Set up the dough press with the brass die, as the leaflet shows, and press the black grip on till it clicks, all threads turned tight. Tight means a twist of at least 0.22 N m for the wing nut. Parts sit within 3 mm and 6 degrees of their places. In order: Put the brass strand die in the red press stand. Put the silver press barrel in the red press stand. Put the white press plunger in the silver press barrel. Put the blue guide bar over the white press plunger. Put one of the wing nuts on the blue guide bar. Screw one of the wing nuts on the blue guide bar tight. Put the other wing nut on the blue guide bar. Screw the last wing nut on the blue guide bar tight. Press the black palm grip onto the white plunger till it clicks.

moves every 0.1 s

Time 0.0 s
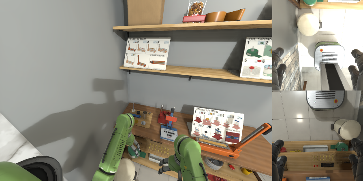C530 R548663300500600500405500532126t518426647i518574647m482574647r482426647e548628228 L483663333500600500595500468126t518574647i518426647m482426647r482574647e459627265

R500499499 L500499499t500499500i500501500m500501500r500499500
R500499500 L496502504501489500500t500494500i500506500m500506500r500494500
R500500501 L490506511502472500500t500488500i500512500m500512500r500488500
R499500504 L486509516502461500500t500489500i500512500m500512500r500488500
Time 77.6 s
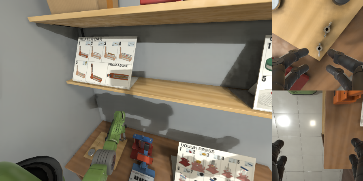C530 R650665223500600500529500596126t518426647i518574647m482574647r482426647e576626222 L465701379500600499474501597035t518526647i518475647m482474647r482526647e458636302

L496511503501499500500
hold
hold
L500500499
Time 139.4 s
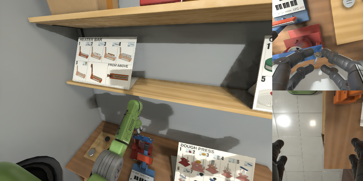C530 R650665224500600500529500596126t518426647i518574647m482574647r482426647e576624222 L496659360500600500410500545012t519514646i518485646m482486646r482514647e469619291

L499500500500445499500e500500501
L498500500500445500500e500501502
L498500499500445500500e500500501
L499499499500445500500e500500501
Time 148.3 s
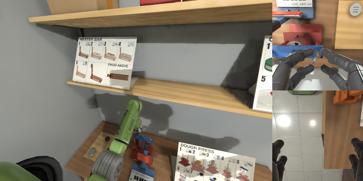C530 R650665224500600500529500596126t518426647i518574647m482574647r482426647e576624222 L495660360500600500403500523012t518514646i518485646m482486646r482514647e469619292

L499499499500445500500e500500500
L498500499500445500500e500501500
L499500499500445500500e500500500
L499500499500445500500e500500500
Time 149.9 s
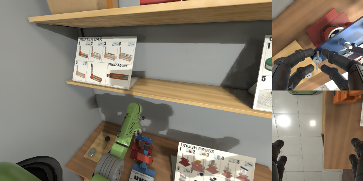C530 R650665224500600500529500596126t518426647i518574647m482574647r482426647e576624222 L495665360500600500557500418012t518514646i518485646m482486646r482514647e469626292

hold
L499500499500501500500t500498500i500502500m500502500r500497500
Lt500496500i500505500m500504500r500495500
L498499500500502500500r500495500
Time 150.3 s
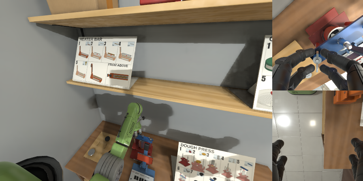C530 R650665224500600500529500596126t518426647i518574647m482574647r482426647e576624222 L495665360499600500556500417007t518511646i518488647m482488646r482512647e469626292

L498499500t500496500i500505500m500504500r500495500
Lt500496500i500505500m500504500r500495500
L499500499500503500500i500505500m500504500r500499499
L499500499500514499500t500501500i500500499m500504500r500500499
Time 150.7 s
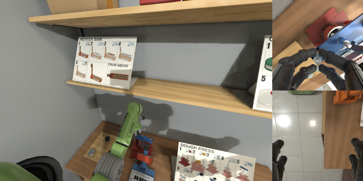C530 R650665224500600500529500596126t518426647i518574647m482574647r482426647e576624222 L495665361499600500551500414001t518508646i518491648m482492647r482510647e469626292

L499500499500526499500t500499500i500503499m500501500r500496499
L499500499500540500500t500493497i500512494m500510495r500487495
L499500499500550500500t500487494i500522490m500518490r500478490
L499500499500554500500t500484491i500526486m500523486r500474485
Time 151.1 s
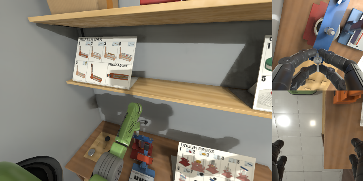C530 R650665224500600500529500596126t518426647i518574647m482574647r482426647e576624222 L495665360500600500491500400000t518507646i518492646m482493646r482508647e469624291

L499499499500555500500m500522487r500475486
Re500501500 L499499499500556500500t500485492i500524487e499488497
L499499500500556500500m500522488
L499499500500556499500
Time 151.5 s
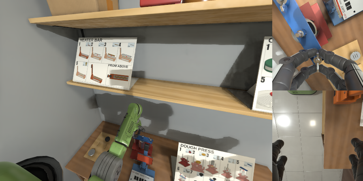C530 R650666224500600500529500596126t518426647i518574647m482574647r482426647e576625222 L495666360500600500420500440000t518507646i518493646m482494646r482508646e468620290

L499499500500555499500
L499499500500555500500
L499499500501556500500e500498499
Re499496500 L499499500501556500500e500503500
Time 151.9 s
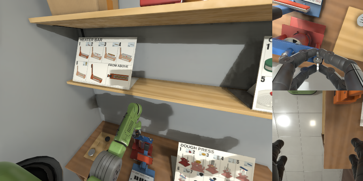C530 R650665224500600500529500596126t518426647i518574647m482574647r482426647e576625222 L495666360500600500402500519000t519507646i518493646m482494646r482508646e468617290

L499499500500555500500
L499499500500555500500e501499501
L499499500500556500500
L499499500500555500500e500499501
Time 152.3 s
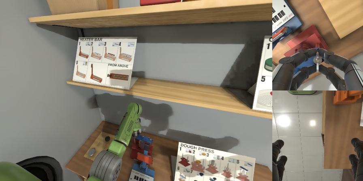C530 R650665224500600500529500596126t518426647i518574647m482574647r482426647e576624222 L495666360500600500440500580000t519507646i518493646m482493646r482508646e468617290

L500499500500555500500
Re500499500 L500499500500556500500e500501500
L500499499500556500500e500503501
L500499499500555499500
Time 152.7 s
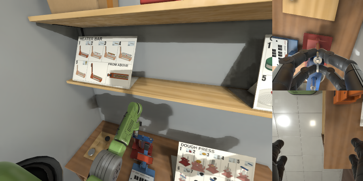C530 R650664224500600500529500596126t518426647i518574647m482574647r482426647e576623222 L495665360500600499528501596000t519507646i518493646m482493646r482508646e468616290

L500499499500555499500
L499499499500555500500
L500499499501556500500
L500499499500556500500
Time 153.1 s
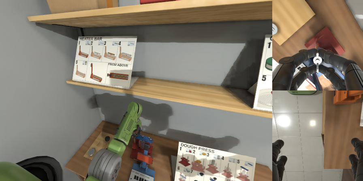C530 R650664224500600500529500596126t518426647i518574647m482574647r482426647e576623222 L495665360500600500585500553000t519507646i518492646m482493646r482507646e468612289

L499499499500555500500
L499499499500555499500
L499499499500555499500
L499499499500555500500
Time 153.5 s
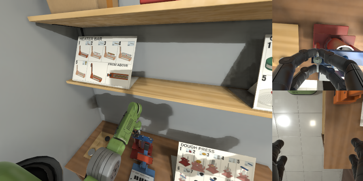C530 R650664224500600500529500596126t518426647i518574647m482574647r482426647e575623222 L495665360500600500593500463000t518507646i518493646m482493646r482508646e467609289

L499499499500554500500
L499499499500545500500
L499499499500534500500
L499499499500519500500
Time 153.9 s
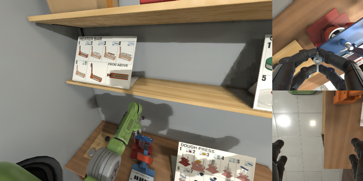C530 R650664224500600500529500596126t518426647i518574647m482574647r482426647e575623222 L495665360500600500558500419000t518507646i518493646m482493646r482508646e468609289

hold
hold
L499498499t500489495i500519491m500517492r500481491
L499496499500499500500t500496498i500507497m500506497r500493497
L499489499500495500500t500501500i500499500m500499500r500501500
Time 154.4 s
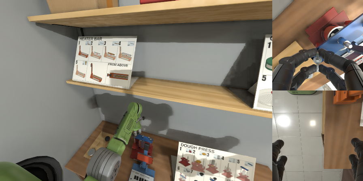C530 R650664223500600500529500596126t518426647i518574647m482574647r482426647e575623222 L495665360499600500554500416000t518507646i518492647m482493646r482508647e468609289

L499482499500488500500t500501500i500499500r500501500
L499483499500472500500t500501499i500498499m500499499r500502499
L499492499500457500500t500503500i500496500m500497500r500504500
L498498500500449500500t500505500i500494500m500494500r500506500
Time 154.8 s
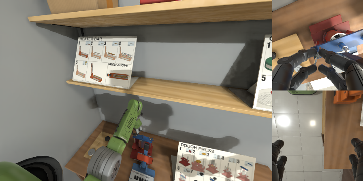C530 R650664224500600500529500596126t518426647i518574647m482574647r482426647e575623222 L495659361500600500582500443003t518510646i518490646m482491646r482510646e468609290

L498500500500446500500t500505501m500495501
L499500499500445500500
L499500499500445500500
L499500499500445500500m500499500
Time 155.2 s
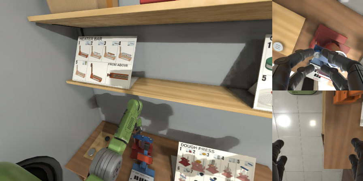C530 R650664224500600500529500596126t518426647i518574647m482574647r482426647e575623222 L495659360500600500599500511012t518514646i518486646m482486647r482514646e468614290

L499499499500445500500
L499499499500445500500
L499500499500445500500e501505501
L499500500500445500500e500500499
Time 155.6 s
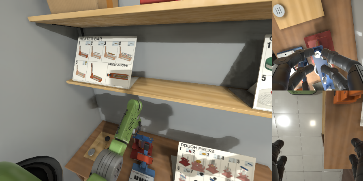C530 R650665224500600500529500596126t518426647i518574647m482574647r482426647e575623222 L495659360500600500550500587013t518514647i518485646m482486647r482515646e468618291

L498499499500445500500
L498500499500445500500e500502501
L499500500500445500500e500500501
L499500499500445500500e500499501
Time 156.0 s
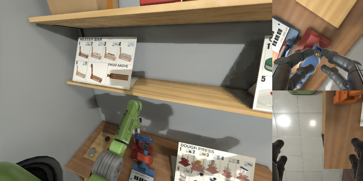C530 R650665224500600500529500596126t518426647i518574647m482574647r482426647e575623222 L495660361500600500470500595013t518514647i518485646m482486647r482515646e468619292

L499499499500445500500e500500500
L499499499500445500500e500499500
L499500499500445500500e500500501
L499500499500445500500e500501501
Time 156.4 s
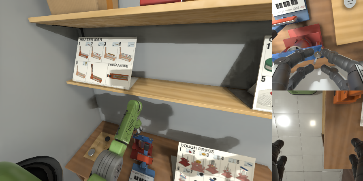C530 R650665224500600500529500596126t518426647i518574647m482574647r482426647e575623222 L495660360500600500409500542013t518514647i518485646m482486647r482515646e468619291

L499499500500445500500e500500501
L498499500500445500500e500500501
L498500499500445500500e500501501
L499500499500445500500e500501500
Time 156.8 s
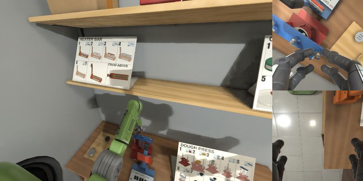C530 R650665224500600500529500596126t518426647i518574647m482574647r482426647e575623222 L495660360500600500404500472013t518514647i518485646m482486647r482515646e469619292

L499499499500445500500e500500500
L499499499500445500500e500499500
L499499500501445500500e500499500
L499499500501445500500
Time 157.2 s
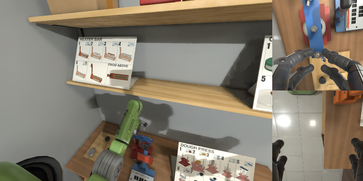C530 R650665224500600500529500596126t518426647i518574647m482574647r482426647e575623222 L495660360499600500465500406013t518514647i518485646m482486647r482515646e469619292

L498500499500445499500e500506501
L499502499500448499500
L499505499500454500500
L499511499500467500500
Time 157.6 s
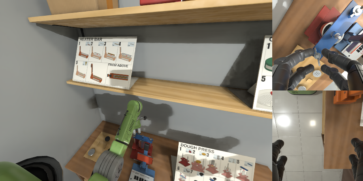C530 R650665224500600500529500596126t518426647i518574647m482574647r482426647e575623222 L495661360500600500540500409013t518514647i518485646m482486647r482515646e469623292

L499516499500481500500
L498511499501491500500
hold
L499500499
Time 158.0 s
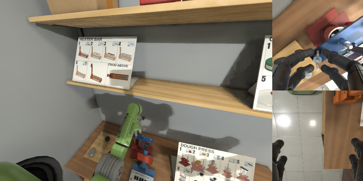C530 R650665224500600500529500596126t518426647i518574647m482574647r482426647e575623222 L495666360500600500557500418013t518514647i518485646m482486647r482515646e469628292

hold
Lt500497500i500502500m500503500r500498500
L499499500500501500500t500495500i500505500m500505500r500495500
Lt500495500
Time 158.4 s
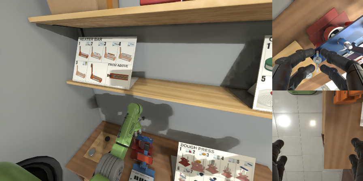C530 R650665224500600500529500596126t518426647i518574647m482574647r482426647e575623222 L495666360500600500556501417009t518512647i518487646m482488647r482513646e469628292

L499499500500501500500t500495500i500505500m500505500r500495500
L498500499500502500500t500495500i500505500m500505500r500495500
Lt500499500i500505500m500505500r500495500
L499500499500503499500t500497498i500505498m500504498r500496498
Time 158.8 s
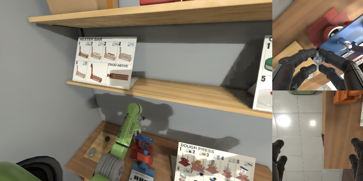C530 R650665224500600500529500596126t518426647i518574647m482574647r482426647e575623222 L495665360499600500554501416001t519508647i518491647m482492647r482509647e469627292

L499500499500513500500t500491495i500514493m500513493r500487493
L499500499500526500500t500484492i500522488m500521488r500478488
L499499499500540500500t500483492i500524486m500523487r500476487
L498499499500550500500t500484492
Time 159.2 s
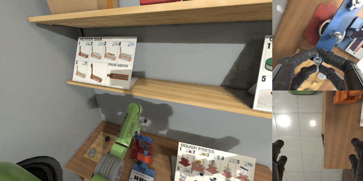C530 R650665224500600500529500596126t518426647i518574647m482574647r482426647e575623222 L495666360500600500511500401000t519506646i518492646m482493646r482508646e469626291

L498499500500554500500
L499499500500555500500
L499499500500556500500
L499499500500556500500
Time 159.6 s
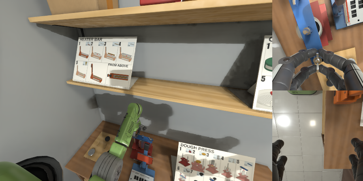C530 R650665224500600500529500596126t518426647i518574647m482574647r482426647e576623222 L496666360500600500434500425000t519506646i518492646m482494646r482508646e468622291

L499499500500555500500
L499499500500555500500
L499499500500555500500
L499499500500555500500
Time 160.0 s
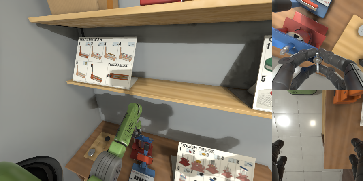C530 R650665224500600500529500596126t518426647i518574647m482574647r482426647e576623222 L495666360500600500400500498000t519506646i518492646m482494646r482508646e468619290

L499499500500555500500
L500499500500555500500e500497501
L500499500500555500500
Re500499500 L500499500500555500500e500501501
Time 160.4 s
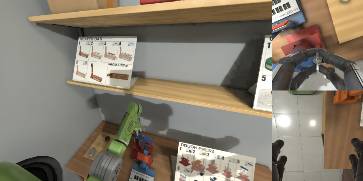C530 R650664224500600500529500596126t518426647i518574647m482574647r482426647e576623222 L495665360500600500424500565000t519506646i518492646m482494646r482508646e468616290

L500499500500555500500
L500499500500555500500
L500499500500556499500
L500499499500556499500
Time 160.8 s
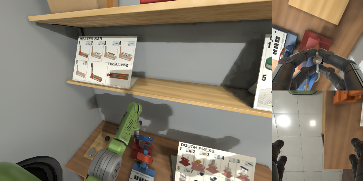C530 R650664224500600500529500596126t518426647i518574647m482574647r482426647e576622222 L495665361500600499507501600000t519506646i518492646m482493646r482508646e468613290

L500499499500555500500
L500499499500555500500
L500499499500555499500
L500499499500555499500
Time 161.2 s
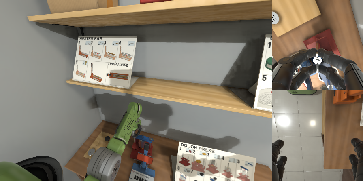C530 R650664224500600500529500596126t518426647i518574647m482574647r482426647e576622222 L495665360500600499571501570000t519506646i518492646m482493646r482508646e468610289

L500499499501556500500
L500499499501556500500
L499499499500555500500
L499499499500555500500
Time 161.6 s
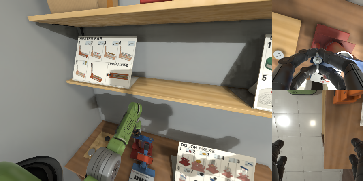C530 R650664224500600500529500596126t518426647i518574647m482574647r482426647e575622222 L495665360500600500599500484000t519506646i518492646m482493646r482508646e468609289

L499499499500555500500
L499499499500553500500
L499499499500545500500
L499499499500534500500
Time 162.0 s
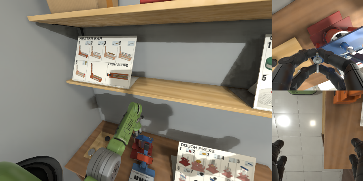C530 R650664224500600500529500596126t518426647i518574647m482574647r482426647e575622222 L495665360500600500568501427000t519506646i518492646m482493646r482508646e468609288

L499499499500518500500
L499499499500506499500
hold
hold
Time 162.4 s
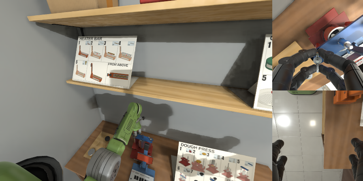C530 R650664224500600500529500596126t518426647i518574647m482574647r482426647e575622222 L495665360500600500555500417000t519506646i518492646m482493646r482508646e467610288

L499498499t500487493i500521488m500518490r500480489
L499496499500499500500t500495497i500509496m500508496r500491496
L499489499500495500500t500501500i500499500m500499500r500501500
L499482499500488500500t500501500
L499482499500473500500t500501500i500498500m500499500r500502500
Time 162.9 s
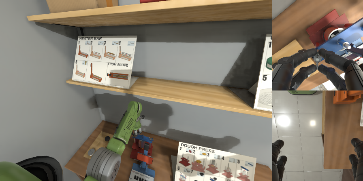C530 R650664223500600500529500596126t518426647i518574647m482574647r482426647e575622222 L496661360500600500562500422001t519508646i518491646m482491646r482508646e467609288

L498491498500457500500t500502500i500497500m500498500r500503500
L498498499500448500500t500506500i500495500m500494500r500506500
L499501500499446500500
L499501500499445500500t500504500i500497500
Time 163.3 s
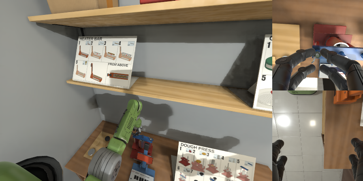C530 R650664224500600500529500596126t518426647i518574647m482574647r482426647e575622222 L495659361500600500598500482009t519513646i518487646m482487646r482513646e468612290

L499500500500445500500
L499499499500445500500
L499499498500444500500
L498499499500444500500
